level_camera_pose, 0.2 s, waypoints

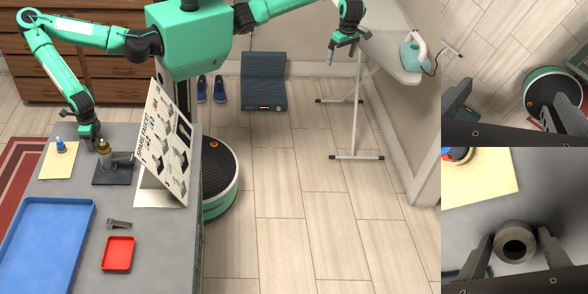R -505 1173 1203, 0 100 1, 0 -1 100, 63. L 499 921 1451, 0 100 0, -87 0 -50, 110. Base. Camera 1187, 1 70 71, 100 -1 0
R374793551500600501500499600063 L625730613500600500413500450110 B500500500

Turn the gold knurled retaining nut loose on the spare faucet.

R374786551499600500500500600060
